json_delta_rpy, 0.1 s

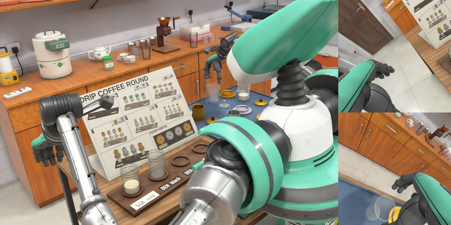R 727 -424 127, 0 0 -100, 98 -21 0, 72, tips 15 3 124, 24 90 125, 6 90 125, -10 40 66, -22 39 59. L 349 447 243, 0 0 -100, -100 1 0, 96, tips 15 12 123, 21 -106 124, 4 -106 125, -13 -107 122, -28 -104 102. Base. Camera -327 652 685, 72 -55 -43, -63 -77 -7

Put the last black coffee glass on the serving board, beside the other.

{"right": {"position": {"x": -0.1, "y": -0.1, "z": -8.0}, "grip": 0.74, "index": {"index_x": 0.0, "index_y": -1.6, "index_z": 0.0}, "middle": {"middle_x": 0.0, "middle_y": -1.1, "middle_z": 0.0}}}
